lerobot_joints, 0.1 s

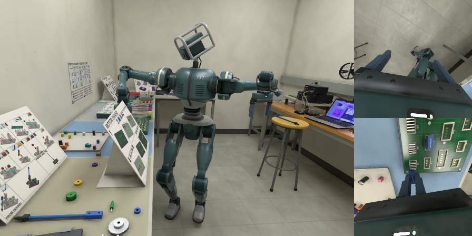R joints 41 100 -59 130 -96 71 -3, 284 -399 80, 1 0 -100, -59 81 0, 12. L joints 89 128 -69 141 -73 102 -123, 161 426 224, 0 -1 -100, 66 -75 1, 110. Torso joints 377. Base. Camera 1317 332 500, -90 -31 -29, -34 94 5
{"right_j1.pos": 40.5, "right_j2.pos": 99.9, "right_j3.pos": -59.1, "right_j4.pos": 129.6, "right_j5.pos": -95.9, "right_j6.pos": 70.9, "right_j7.pos": -2.9, "right_grip.pos": 11, "left_j1.pos": 89.1, "left_j2.pos": 127.9, "left_j3.pos": -68.6, "left_j4.pos": 141.1, "left_j5.pos": -73.0, "left_j6.pos": 102.1, "left_j7.pos": -123.3, "left_grip.pos": 100, "t1.pos": 377.1, "forward.pos": 0.0, "left.pos": 0.0, "turn_left.pos": 0.0}

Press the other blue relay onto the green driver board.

{"right_j1.pos": 40.5, "right_j2.pos": 99.8, "right_j3.pos": -59.0, "right_j4.pos": 129.6, "right_j5.pos": -95.9, "right_j6.pos": 71.0, "right_j7.pos": -2.9, "right_grip.pos": 6, "left_j1.pos": 89.1, "left_j2.pos": 127.9, "left_j3.pos": -68.7, "left_j4.pos": 141.1, "left_j5.pos": -73.0, "left_j6.pos": 102.1, "left_j7.pos": -123.3, "left_grip.pos": 100, "t1.pos": 377.1, "forward.pos": 12.3, "left.pos": 29.1, "turn_left.pos": -3.9}
